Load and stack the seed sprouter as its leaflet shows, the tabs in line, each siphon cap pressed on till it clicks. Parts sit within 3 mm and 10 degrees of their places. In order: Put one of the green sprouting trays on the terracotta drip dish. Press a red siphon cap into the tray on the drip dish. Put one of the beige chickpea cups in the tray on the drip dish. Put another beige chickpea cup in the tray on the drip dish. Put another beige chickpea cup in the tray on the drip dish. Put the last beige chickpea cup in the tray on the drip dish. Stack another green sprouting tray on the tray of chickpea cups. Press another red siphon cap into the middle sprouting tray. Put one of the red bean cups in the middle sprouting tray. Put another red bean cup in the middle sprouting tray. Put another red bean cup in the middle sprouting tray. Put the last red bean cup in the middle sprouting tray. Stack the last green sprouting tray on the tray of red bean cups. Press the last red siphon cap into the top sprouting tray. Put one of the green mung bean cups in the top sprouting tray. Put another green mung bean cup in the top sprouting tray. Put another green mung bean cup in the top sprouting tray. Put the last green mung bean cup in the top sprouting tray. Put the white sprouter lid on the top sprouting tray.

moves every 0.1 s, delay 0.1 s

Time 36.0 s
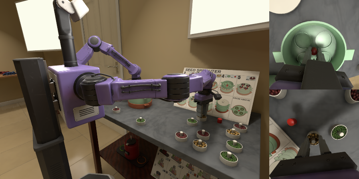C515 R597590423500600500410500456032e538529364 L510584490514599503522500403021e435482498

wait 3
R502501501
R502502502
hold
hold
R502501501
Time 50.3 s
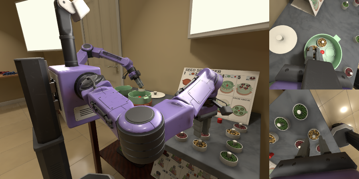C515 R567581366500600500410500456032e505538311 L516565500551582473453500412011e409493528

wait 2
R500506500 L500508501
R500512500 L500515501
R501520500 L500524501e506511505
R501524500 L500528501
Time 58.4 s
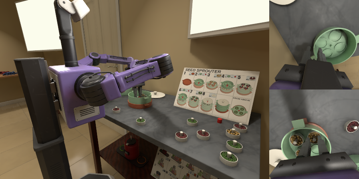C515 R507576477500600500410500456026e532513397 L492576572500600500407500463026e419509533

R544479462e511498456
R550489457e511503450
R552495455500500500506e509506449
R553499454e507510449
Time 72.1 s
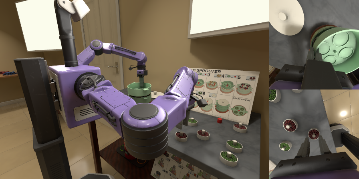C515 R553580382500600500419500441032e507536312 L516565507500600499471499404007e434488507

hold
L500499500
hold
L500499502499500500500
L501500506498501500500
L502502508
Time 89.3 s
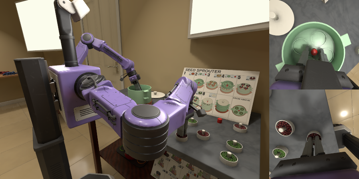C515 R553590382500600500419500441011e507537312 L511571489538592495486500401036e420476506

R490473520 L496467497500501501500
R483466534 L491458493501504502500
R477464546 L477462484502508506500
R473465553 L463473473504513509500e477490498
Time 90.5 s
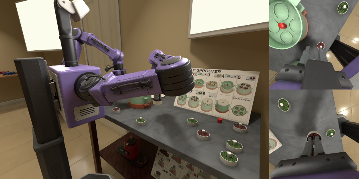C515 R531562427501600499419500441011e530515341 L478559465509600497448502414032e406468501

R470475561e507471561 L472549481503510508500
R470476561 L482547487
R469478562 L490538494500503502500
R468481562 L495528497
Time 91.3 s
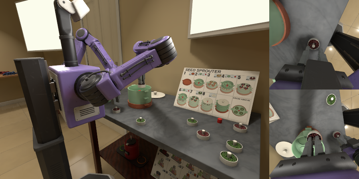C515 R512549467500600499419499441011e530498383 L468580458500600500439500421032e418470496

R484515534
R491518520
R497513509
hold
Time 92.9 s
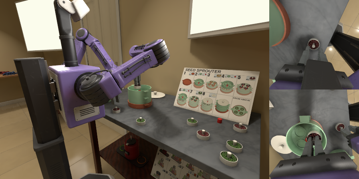C515 R506555478500600500419500441011e527500396 L468580458500600500439500421032e418470496

R500527498e507515501 L500525501
R500526499 L500523501
R500522499 L499518500
R500515500 L499510500
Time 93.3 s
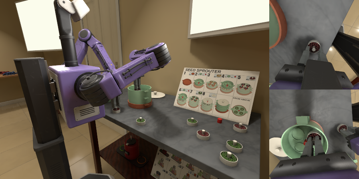C515 R506563477500600500419500441011e528504397 L468588459500600500439499421032e423472494

R500510500 L499505500
R500507500
R500506500
hold
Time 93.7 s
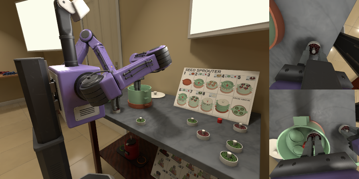C515 R506567477500600500419500441011e529506397 L468590459500600500439500421032e425472493

hold
hold
hold
R500500500500500500515 L500500500500500500468
hold
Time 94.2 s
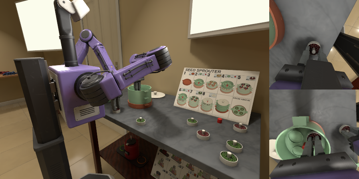C515 R506568477500600500419500441011e529506397 L468590459500600500439500421032e425472493

hold
hold
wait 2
R500495500 L500497500
R499486500 L500492500
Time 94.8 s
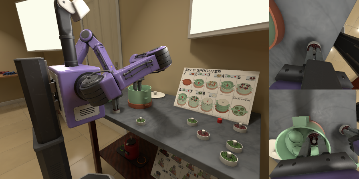C515 R506568477500600500419500441026e529506397 L468590459500600500439499421011e425472493

R504475494 L500484500
R511467484e501487481 L500475501
R522468471e506490467 L502467502
R532478459e511498454 L504460504
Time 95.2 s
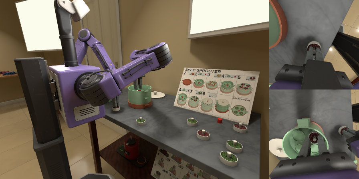C515 R508560475500600500419500441026e529503395 L468585459500600500439500421011e422471494

R539490451e513505446 L507456507
R542500446e513511442 L509454511
R543506445499500500506e510515441 L512455514
R543509445e507518442 L515457517
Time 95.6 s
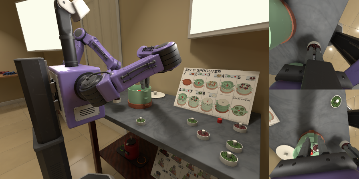C515 R520557459500600501419501441026e533503378 L471571462500600499439500421011e413469499

R543512444 L518461521
R543513444 L521464524
R543515445 L523467527
R543515445 L525471529501500500500
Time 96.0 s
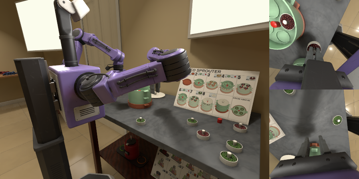C515 R534560441500600501419500441032e534509359 L477558468500600499439499421011e408469502

R543516445e490525452 L527474531e506506508
R543516445e488526455 L528478533
R543517445 L529481534
R543517445 L530485536
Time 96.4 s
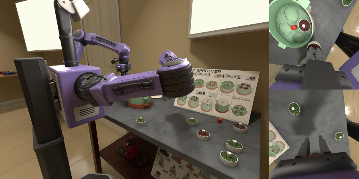C515 R548565423500600501419500441032e531517343 L486549478500600500439500421011e409471504

R543517445 L529493535
R542518446 L527503532
R542519446 L522512525
R542520446 L515519518
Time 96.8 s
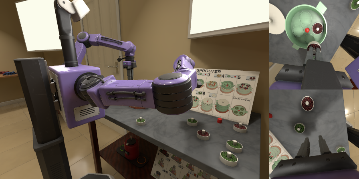C515 R562571406500600500419500441032e526524331 L495547489499600500439499421011e414474506

R539519449 L509520510
R535519453 L503517505
R528517462 L501512502
R521515473
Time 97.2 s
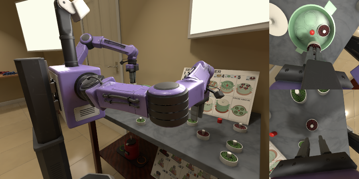C515 R574577389500600500419500441032e521528325 L498553493500600500439500421011e418477508

R513511483
hold
hold
hold
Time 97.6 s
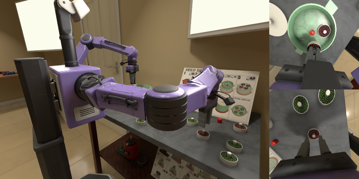C515 R579580383500600500419500441032e520529323 L498555493500600500439500421011e419477508

hold
R500506500 L500507500
R501513500 L500514500
R501521500 L500523501e506508507
R501524501 L500527501
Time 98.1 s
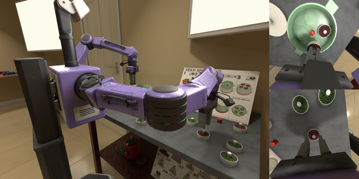C515 R578582383500600500419500441032e520530323 L498556493500600500439500421011e419478508

R500522500 L500526501
R500518500 L500522501
R500510500 L500515500
L499511500
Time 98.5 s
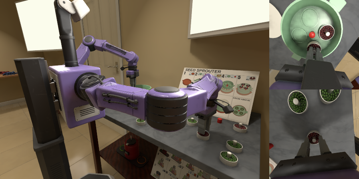C515 R579589383500600500419500441032e520530324 L498565493500600500439500421011e422480510

L500507500
L500505500
L500503500
hold
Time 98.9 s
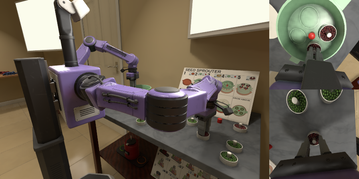C515 R579591383500600500419500441032e520530324 L498568493500600500439500421011e423481511

hold
hold
R500500500500500500468 L500500500500500500515
hold
hold
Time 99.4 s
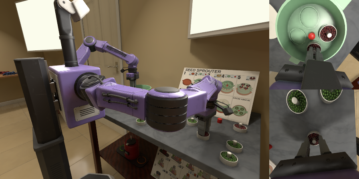C515 R579591383500600500419500441032e520530324 L498568493500600500439500421020e423481511

hold
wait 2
R499495501 L500495500
R497487504 L500487500
R492478513 L495475503500502500500
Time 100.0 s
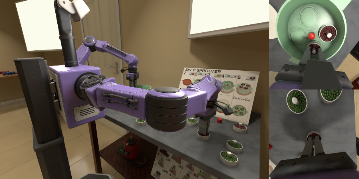C515 R579590384500600500419500441011e520530324 L498567493500600500439500421026e423481511

R485470526 L487465507500505500500
R478467539 L474466514500510500500
R472466549 L461479523500516500500e456499522
R469468553e516488523 L451496529500520500500e449507530
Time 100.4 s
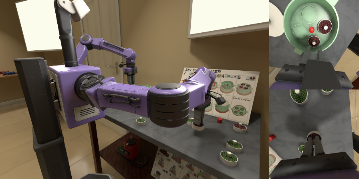C515 R574581392500600500419500441011e522528325 L494557496500600500434500425026e417478511

R468470556 L446510532500522501500e446515534
R468472556 L444518532500523501500
R467474556 L444523532500524501500
R467474556 L445526531500524500500
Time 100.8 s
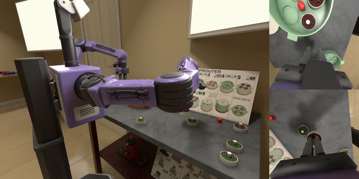C515 R564571410500600499419500441011e527524334 L477560506500600500417500444026e399482521

R467475557 L445528531500523500500
R467475557 L448528529500521501500e445541521
R467476557e510477545 L454527525500519501500
R467476557e508479549 L464525519500516501500
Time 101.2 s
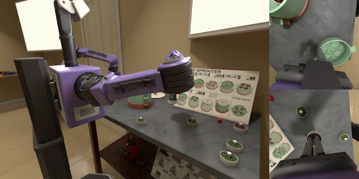C515 R553563429500600499419500441011e532516346 L459568516501600500406501466026e380493530

R467477557 L475521513501511501500
R467478558 L485516508501507501500
R467479558 L492509504
R466481558e494481555
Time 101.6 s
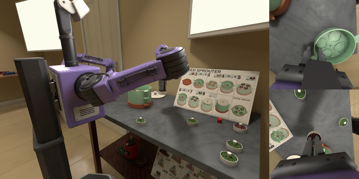C515 R543555448500600499419500441011e534508363 L451575521500600500402500478026e370503533

R466482558e491484556
R465486559e488488557
R466489560e484490558
R468496557
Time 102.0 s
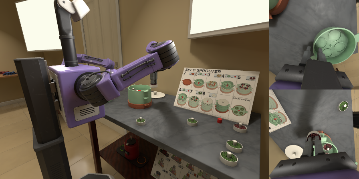C515 R532550467500600499419499441011e532502382 L451575521500600500402500479026e369504533

R471505550
R478513538
R486517524
R494516512
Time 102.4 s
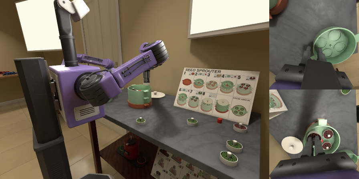C515 R522551483500600499419500441011e526501399 L450576521500600500402500479026e369504533

hold
hold
L500500500
hold
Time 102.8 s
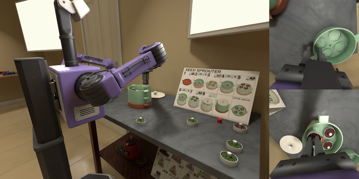C515 R522554485500600500419500441011e526502402 L451576521500600500402500479026e369504533

hold
R501507500
R501515500e505511500
R500523499
R500527499
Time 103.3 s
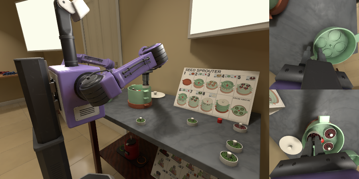C515 R522557485500600500419500441011e526503402 L451576521500600500402500479026e369504533

R500526499
R500522500
R500515500
R500511500
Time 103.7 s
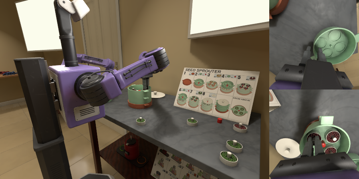C515 R522565485500600500419500441011e528507402 L451576521500600500402500479026e369504533

R500507500
R500505500
R500503500
hold
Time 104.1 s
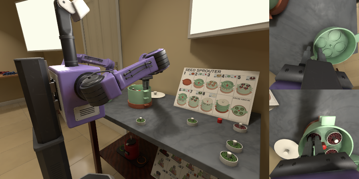C515 R522568485500600500419500441011e528509402 L451576521500600500402500479026e369504533

hold
hold
R500500500500500500515
hold
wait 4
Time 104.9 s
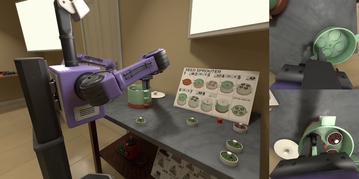C515 R522568485500600500419500441026e528509402 L451576521500600500402500479026e369504533

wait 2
R500495499
R500485499
R507476494500499500500
R519470484499496498500e503490485
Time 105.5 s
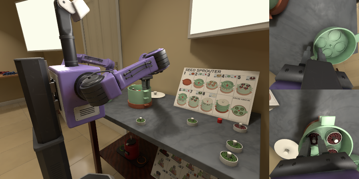C515 R522567485500600500419500441026e528508402 L451576521500600500402500479026e369504533

R534474472498494497500e508494475
R546483461497492496500e512499466
R554494455497491496500e514504462
R557501453496490495500e514508460
